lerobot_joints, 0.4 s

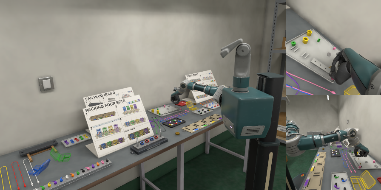R joints 121 119 -107 79 63 -61 17, 246 -768 66, 1 0 -100, 59 -81 0, 0, tips 18 37 106, 19 51 108, 7 45 63, -10 42 57, -22 42 51. Torso joints 610. Base. Camera 542 991 668, -1 -96 -27, -100 2 -5
{"j1.pos": 121.5, "j2.pos": 119.1, "j3.pos": -107.1, "j4.pos": 78.8, "j5.pos": 63.2, "j6.pos": -61.5, "j7.pos": 16.8, "grip.pos": 0, "thumb_x.pos": 17.6, "thumb_y.pos": 37.4, "thumb_z.pos": 105.8, "index_x.pos": 19.3, "index_y.pos": 51.4, "index_z.pos": 107.9, "middle_x.pos": 6.7, "middle_y.pos": 44.5, "middle_z.pos": 62.7, "ring_x.pos": -10.2, "ring_y.pos": 41.6, "ring_z.pos": 56.5, "little_x.pos": -21.7, "little_y.pos": 41.6, "little_z.pos": 51.2, "t1.pos": 609.6, "forward.pos": 0.0, "left.pos": 0.0, "turn_left.pos": 0.0}

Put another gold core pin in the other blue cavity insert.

{"j1.pos": 121.2, "j2.pos": 119.0, "j3.pos": -106.5, "j4.pos": 79.0, "j5.pos": 63.3, "j6.pos": -61.9, "j7.pos": 16.9, "grip.pos": 0, "thumb_x.pos": 18.4, "thumb_y.pos": 43.2, "thumb_z.pos": 103.4, "index_x.pos": 20.4, "index_y.pos": 45.9, "index_z.pos": 104.4, "middle_x.pos": 6.7, "middle_y.pos": 44.6, "middle_z.pos": 62.5, "ring_x.pos": -10.1, "ring_y.pos": 43.5, "ring_z.pos": 55.6, "little_x.pos": -21.2, "little_y.pos": 41.2, "little_z.pos": 51.3, "t1.pos": 609.6, "forward.pos": 0.1, "left.pos": 0.1, "turn_left.pos": 0.0}
